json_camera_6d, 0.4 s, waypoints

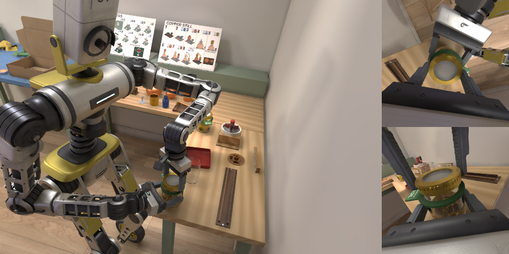R -64 236 864, 80 -10 59, 55 52 -66, 80. L -62 189 829, -9 82 57, -68 -47 57, 74. Base. Camera 735, 9 -82 -57
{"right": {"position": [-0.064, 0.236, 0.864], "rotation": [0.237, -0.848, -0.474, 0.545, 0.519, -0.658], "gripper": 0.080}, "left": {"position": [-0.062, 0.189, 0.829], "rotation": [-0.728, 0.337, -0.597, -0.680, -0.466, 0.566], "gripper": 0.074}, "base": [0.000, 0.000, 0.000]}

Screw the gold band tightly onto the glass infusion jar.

{"right": {"position": [-0.064, 0.236, 0.864], "rotation": [0.226, -0.852, -0.472, 0.547, 0.512, -0.662], "gripper": 0.070}, "left": {"position": [-0.063, 0.191, 0.830], "rotation": [-0.988, -0.142, 0.055, 0.125, -0.556, 0.822], "gripper": 0.063}, "base": [0.000, 0.000, 0.000]}
